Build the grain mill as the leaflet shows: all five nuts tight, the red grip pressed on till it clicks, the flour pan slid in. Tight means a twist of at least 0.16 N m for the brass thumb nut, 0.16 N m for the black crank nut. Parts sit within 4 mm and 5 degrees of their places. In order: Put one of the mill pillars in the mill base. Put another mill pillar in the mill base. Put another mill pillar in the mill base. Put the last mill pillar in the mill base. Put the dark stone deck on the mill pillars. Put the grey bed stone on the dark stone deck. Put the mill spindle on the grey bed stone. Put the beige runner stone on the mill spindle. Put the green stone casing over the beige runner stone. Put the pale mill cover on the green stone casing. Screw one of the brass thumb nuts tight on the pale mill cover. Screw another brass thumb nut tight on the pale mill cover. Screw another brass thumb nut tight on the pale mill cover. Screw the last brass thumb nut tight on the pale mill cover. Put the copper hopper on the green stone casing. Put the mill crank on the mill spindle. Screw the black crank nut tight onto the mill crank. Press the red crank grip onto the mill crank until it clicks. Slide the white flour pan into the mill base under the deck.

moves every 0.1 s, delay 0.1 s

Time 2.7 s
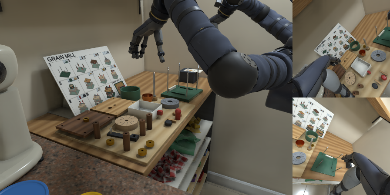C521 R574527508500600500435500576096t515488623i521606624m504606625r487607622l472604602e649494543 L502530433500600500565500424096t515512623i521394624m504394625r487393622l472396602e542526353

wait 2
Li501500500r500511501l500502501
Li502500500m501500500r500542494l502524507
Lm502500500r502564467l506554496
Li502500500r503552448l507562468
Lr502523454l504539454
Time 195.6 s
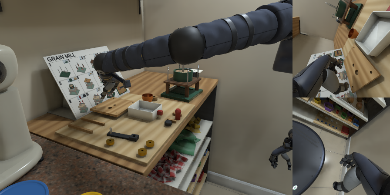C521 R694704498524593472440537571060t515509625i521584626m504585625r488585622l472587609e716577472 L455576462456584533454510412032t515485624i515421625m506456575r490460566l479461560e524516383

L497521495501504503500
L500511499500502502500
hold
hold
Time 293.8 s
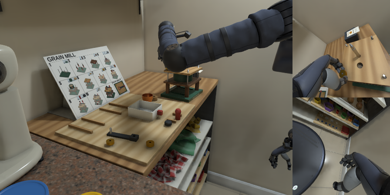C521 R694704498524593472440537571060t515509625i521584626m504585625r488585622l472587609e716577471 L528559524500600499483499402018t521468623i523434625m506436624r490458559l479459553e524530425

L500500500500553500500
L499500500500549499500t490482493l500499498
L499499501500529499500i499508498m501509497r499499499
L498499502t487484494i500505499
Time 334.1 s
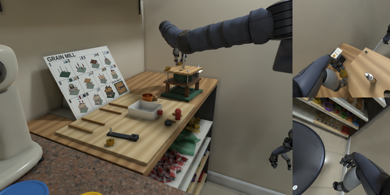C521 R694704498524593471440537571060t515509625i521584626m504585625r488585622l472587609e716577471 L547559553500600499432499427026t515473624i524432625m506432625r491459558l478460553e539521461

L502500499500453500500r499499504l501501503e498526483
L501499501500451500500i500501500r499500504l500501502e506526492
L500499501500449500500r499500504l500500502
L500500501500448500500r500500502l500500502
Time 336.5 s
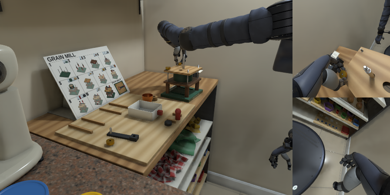C521 R694704498524593471440537571060t515509625i521584626m504585625r488585622l472587609e716577471 L547558553501600500417500445019t514470624i525436625m506436625r490458556l478458551e543518467

Lt501500500i500499500m500499500r500500501l500501500
Lt500502500i500498500m500498500r500501500
Lt500503500i500497500m500497500r500501500
hold
hold
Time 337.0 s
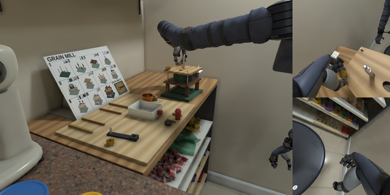C521 R694704498524593471440537571060t515509625i521584626m504585625r488585622l472587609e716577471 L547558553500600500417500445024t515472624i525433626m507433625r490458556l478459551e543518467

L500500500500486501500
L500500500500467501500
L499500498500457500500r500501502l501501503
L500500498501454499500i499500500r500501506
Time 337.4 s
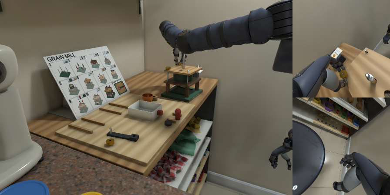C521 R694704498524593471440537571060t515509625i521584626m504585625r488585622l472587609e716577471 L547559553499600499426499433027t515474624i525432626m507432625r490458557l478459551e539522461

L502500500501452499500l501501506e497525482
L502500501500450500500e509531494
L501500501500448500500r500500502
L500499500500446500500r500500502l500500502
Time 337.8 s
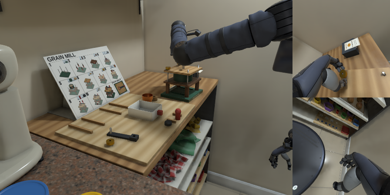C521 R694704498524593472440537571060t515509625i521584626m504585625r488585622l472587609e716577471 L547559552500600499496499400027t515474624i524432626m507432625r490459562l479460556e537532453

L500499500499445500500t500497500i500504500m500503500r500500503l500501503
L500500501499444500500t500495500i500505500m500505500e522496529
L500500501499449501500l500500501
L501500501499486501500t501495499i499503499m500502499
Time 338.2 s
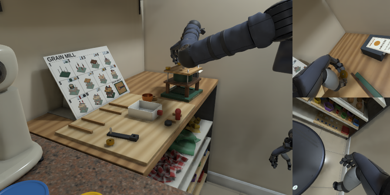C521 R694704498524593471440537571060t515509625i521584626m504585625r488585622l472587609e716577471 L547559552501600500570499429023t514473624i524435626m507434625r490459565l479461560e543533460

L501501500499529501500t503486496i499505498m499504498r500500498l501499498
L498501499499550500500t504480494i499508497m499507496r500500497l501500497
L498500499500555499500t503482494l501500497e478496475
L499500500500555499500t501482494i499510497r500500497
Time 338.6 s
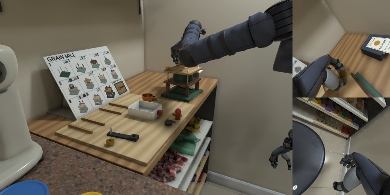C521 R694704498524593471440537571060t515509625i521584626m504585625r488585622l472587609e716577471 L547559553500600499554499416020t515471624i524436625m506437624r490459564l479461558e541533457

L500500500500554500500t500481494m500506498r500500497l500500498e486484491
L500500500500551500500t499480493i498513496m500508497l500500498e489475499
L499499500500548499500r500500497l500499498
L499499500500546499500t501481494l500499498
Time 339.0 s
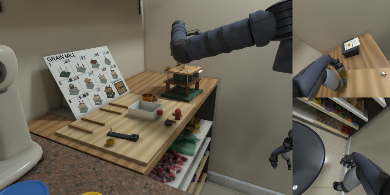C521 R694704498524593471440537571060t515509625i521584626m504585625r488585622l472587609e716577471 L547559552499600499487499401019t515470624i524435625m506437624r490459561l479461556e535527453

L499500500500546499500i498512496m500508497r500499497l500499498
L499500500500544499500t500486496i498509497m500506498
L500499500500528499500t500495499i499503499m500502499r500500501l500500501
L500499499t500501500i500499500m500499500
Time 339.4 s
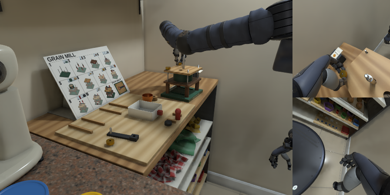C521 R694704498524593471440537571060t515509625i521584626m504585625r488585622l472587609e716577471 L547559553500600500422500437018t514470624i524435625m506437624r490459558l479460553e541520464

Lt500502500i500498500m500498500
Li500498500m500498500
hold
L500500500500498500500
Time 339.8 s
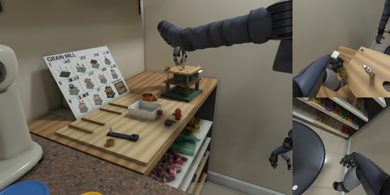C521 R694704498524593471440537571060t515509625i521584626m504585625r488585622l472587609e716577471 L547558553500600500417500444023t514472624i524433625m506434625r491459559l478460554e543519467

L500500500500481500500
L500500499500463500500e475515466
L500500498500455500500r500500501
L501500499500454500500e489519475
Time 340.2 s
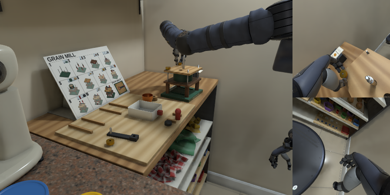C521 R694704498524593471440537571060t515509625i521584626m504585625r488585622l472587609e716577471 L547559553500600499436499424024t514473624i524432625m506434624r491459559l478460554e538522459

L501500500500452499500e498522484
L500500501500451499500
L500500501500451500500l500501501
L500500500500449501500t500501500r500500502l500500502
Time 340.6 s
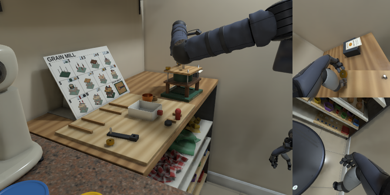C521 R694704498524593471440537571060t515509625i521584626m504585625r488585622l472587609e716577471 L547559552501600499501499400024t514473624i524432625m506434624r491459560l478460554e535529452

L501500500500446501500t501501500i500504500m501502501r499500506l500501505
L501500501499445500500t501495499i499502499m500501500
L501500501499452500500t502486497i499506499m500504499r500500501l501500501
L500500501499490501500t503478493i498509497m499508496r500500497l501499497
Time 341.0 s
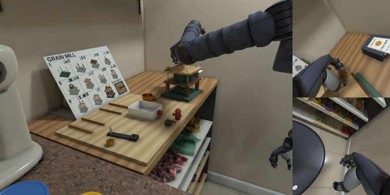C521 R694704498524593472440537571060t515509625i521584626m504585625r488585622l472587609e716577471 L547559552501600500571499430023t514473624i524435625m506435625r490460565l478461559e542530460

L500500500499531501500t504477493m500508497r500500497l501499497e483498482
L498500499499551500500i499509497m500508497r500500497l501500498
L498500500500556499500i499510497r500500497l500500498
L499500501500556499500t501480493l500500498e485493482
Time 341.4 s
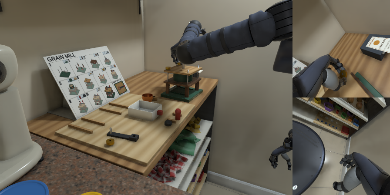C521 R694704498524593472440537571060t515509625i521584626m504585625r488585622l472587609e716577471 L547559552500600499553499415019t515470624i523435625m506437624r490459562l479460556e539530456

L500500501500554500500r500500497l500500498e486480491
L500500500500551500500r500499497l500499498e491475501
L499500500501548499500
L500500500500547499500
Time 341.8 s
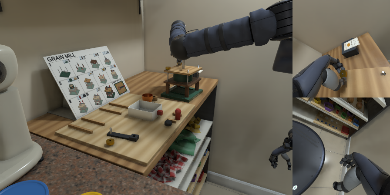C521 R694704498524593471440537571060t515509625i521584626m504585625r488585622l472587609e716577471 L547559552499600499485499401018t515469624i524435625m506437624r490460559l479460554e533523452

L500500500500546499500t500481494r500499498l500499498
L500500500500542499500t500486496i499508498m500506498r500499499l500500499
L501500499500525499500t500496499i500502499m500502499r499500500
L501500499500509500500t500501500i500499500m500499500r500501501l500501501
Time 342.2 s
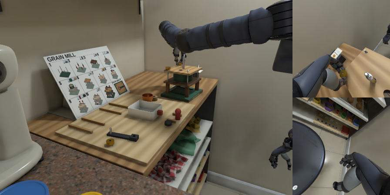C521 R694704498524593471440537571060t515509625i521584626m504585625r488585622l472587609e716577471 L547559553500600500421500439019t514469624i524435625m506437624r490458557l478458551e541519465

Lt501501500i500497500m500498500l500500501
hold
hold
L500500500500495500500
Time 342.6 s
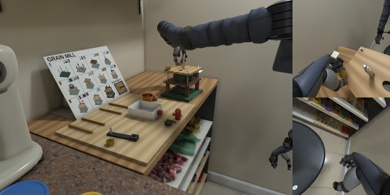C521 R694704498524593471440537571060t515509625i521584626m504585625r488585622l472587609e716577471 L547559552501600500416500445023t514471624i524432625m506434625r490459558l478459552e543517467

L499500500500478500500i500501500
L499500500500462501500t501500499
L500499499500456500500e477509466
L501499499500455500500i500501500e485509474
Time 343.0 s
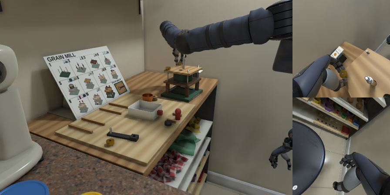C521 R694704498524593471440537571060t515509625i521584626m504585625r488585622l472587609e716577471 L547559553500600499437499423024t515472624i524432625m506434624r490459558l478459552e537521459

L501500500500453500500i500502500e497521483
L501501501501450500500e508529495
L500500500500447500500t500502501i499500500m500499501r500501508l501502507
L500499500500445500500t500497500i499501500m500501500r500501507l501502506
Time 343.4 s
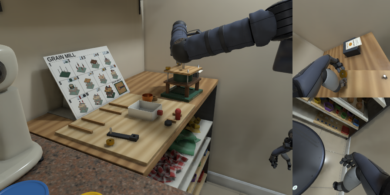C521 R694704498524593471440537571060t515509625i521584626m504585625r488585622l472587609e716577471 L547559552500600499502499400024t515473623i524433625m506434624r490459558l478459552e535529452

L500499501500445500500t501491499i499504499m500504499r500500503l501501503
L500500501499445500500t501483496i499509498m500508497r500499498l501499498
L500500501499458501500t503480494i499510497m500509497r500500497
L500500501499499501500t504479493i499510497m500508497r500500497l500500498
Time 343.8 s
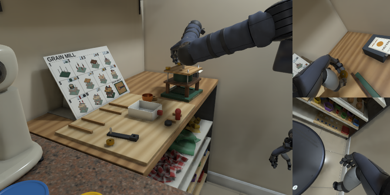C521 R694704498524593472440537571060t515509625i521584626m504585625r488585622l472587609e716577471 L547559552501600500567499425021t514472624i523435625m506436624r490460563l479461557e543532460

L500500501499537501500r500500497l500500498
L499500500500553500500l500500498
L500500501500555499500r500499497l500499498
L501500501500552499500i499511497l500499498e486492486
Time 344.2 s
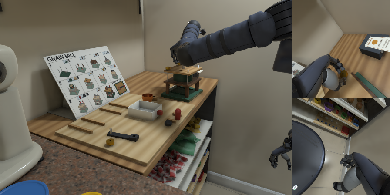C521 R694704498524593472440537571060t515509625i521584626m504585625r488585622l472587609e716577471 L547559552500600500549500413018t515470623i523435625m506439624r490460559l479460554e539532456

L501500501500550500500e489485494
L502500500500548500500r499499498l500499498e493480502
L501500500500546499500e500480511
L501500499500546499500
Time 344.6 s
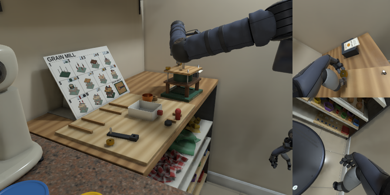C521 R694704498524593471440537571060t515509625i521584626m504585625r488585622l472587609e716577471 L547559553499600499476499403018t515469623i524435625m506438624r490459557l478459552e534526453

L501500499500546499500
L502500499500542500500t502482494r500499500
L502499498500526500500
hold
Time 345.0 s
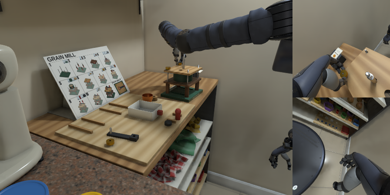C521 R694704498524593471440537571060t515509625i521584626m504585625r488585622l472587609e716577471 L547559553500600500421500438018t515469623i524435625m506438624r490458556l478458551e541519465

hold
Lt502483495i498510497m500506498
Lt501492498i499505499m500503499
Lt501500500i501500500m500500499
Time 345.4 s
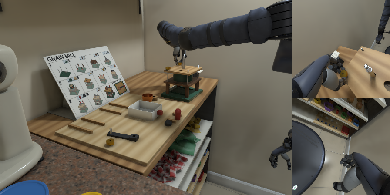C521 R694704498524593471440537571060t515509625i521584626m504585625r488585622l472587609e716577471 L547559553501600500417501445018t514469623i524435625m506438624r490457556l478458551e543518467

Lt500501500i501498500m500499500
Lt500502500i500498500m500498500
hold
L500501499
L499501499500488500500t501500500
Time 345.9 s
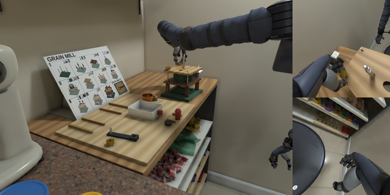C521 R694704498524593471440537571060t515509625i521584626m504585625r488585622l472587609e716577471 L547558553500600500417500445023t514472624i524433625m506435624r490457556l478458551e543518467

L499501500500469500500
L499500499500457500500e475513465
L500499498500455500500
L501500499500455500500i500501500e492516480
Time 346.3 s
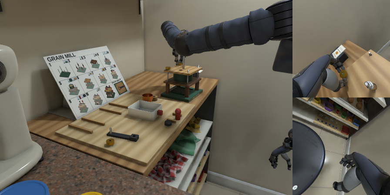C521 R694704498524593471440537571060t515509625i521584626m504585625r488585622l472587609e716577471 L547559553500600499444499417024t514473624i524432625m506435624r490457556l478458551e536522457

L502501500500452500500m500501499e507531492
L500500501500448500500e513529501
L499499501500446500500
L500499500500445501500t500502501i500502500m500498501r500502505l500502504
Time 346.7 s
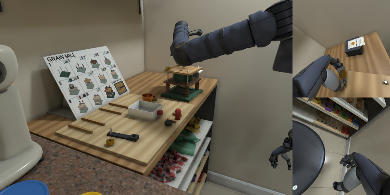C521 R694704498524593472440537571060t515509625i521584626m504585625r488585622l472587609e716577471 L547559552501600499512499401024t515473624i524433625m506434624r490457556l478458551e537532453

L500499500499444501500t501497500m500499501r500502510l501503508e519496526
L501500501499446501500t502488497i499506498m500503499r500501507l501502506
L500499501499477501500t502479494i498510497m500509497r500499500l501500501
L500499501500521501500t503478493i498510497r500500497l501499497
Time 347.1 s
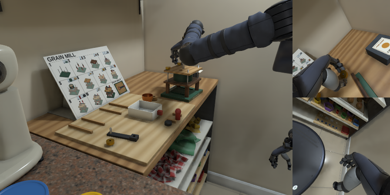C521 R694704498524593471440537571060t515509625i521584626m504585625r488585622l472587609e716577471 L547559552501600500580499440023t514473624i524435625m506434624r490460564l479461557e545532462

L498499499500548500500i499510497m500509497r500500497e476498473
L497500498500555500500t502479493r500500497l500499498
L498500500500554500500l500500498
L499500500500551500500t499480493r500499497l500500498e488490490
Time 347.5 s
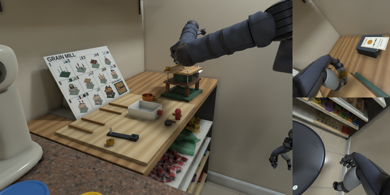C521 R694704498524593472440537571060t515509625i521584626m504585625r488585622l472587609e716577471 L547559552500600500540500408019t517470624i524436625m507436624r490459560l479460555e538532455

L499499500500549500500r500499497l500499498
L498499500500549499500
L499499500501544499500
L499499500501527499500t499481494r500499499l500499499
